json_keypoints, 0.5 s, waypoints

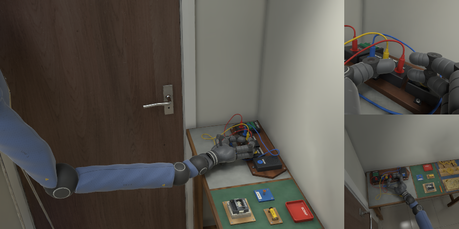R 1039 -92 60, 97 26 -1, 26 -95 16, 21, tips 0 -22 159, 15 21 160, -15 21 160. Base. Camera 309 -1303 1092, 27 80 -54, 94 -34 -4
{"arm": {"points": [923.0, -123.2, 60.7, 1033.7, -72.9, 56.5, 1044.1, -111.7, 62.9], "thumb": [0.0, -22.2, 158.8], "index": [15.2, 21.2, 160.3], "middle": [-15.2, 20.8, 160.1]}, "base": [0.0, 0.0, 0.000]}

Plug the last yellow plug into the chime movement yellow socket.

{"arm": {"points": [889.4, -128.1, 118.9, 984.2, -82.9, 57.5, 1001.0, -117.0, 71.7], "thumb": [0.0, -22.1, 158.9], "index": [15.2, 21.4, 160.2], "middle": [-15.2, 20.7, 160.2]}, "base": [0.1, 0.0, 0.000]}
